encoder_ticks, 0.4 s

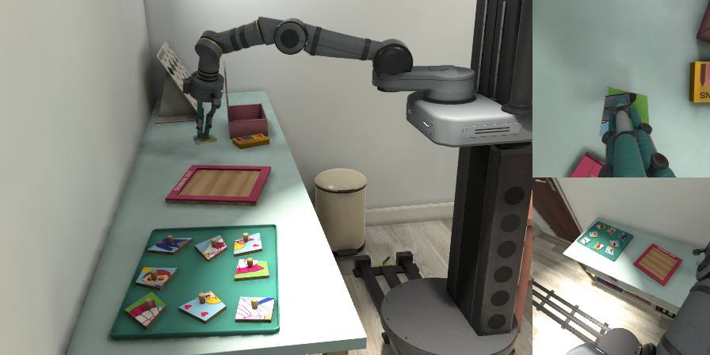R joints 16 -2 68 36 -35 74 0, 763 -243 85, 17 -27 -95, -49 -86 16, 12. Torso joints 716. Base. Camera 696 1460 614, -7 -92 -38, -99 10 -5
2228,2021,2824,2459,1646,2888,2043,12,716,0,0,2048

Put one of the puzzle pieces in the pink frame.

2276,1959,2727,2667,1744,2710,1888,0,716,0,0,2048
